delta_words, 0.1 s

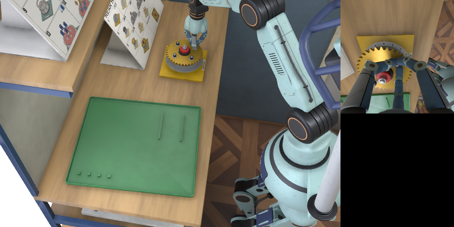R 112 1162 1210, 0 100 0, 75 0 -66, 8, tips 0 -11 146, 10 1 146, -8 11 146. Base. Camera 1255, 1 81 59, 100 -1 0

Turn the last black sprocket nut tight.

R left 1 up 7 near 1 ccw 12 open 5t500497500i503502500m497502500 B500500500
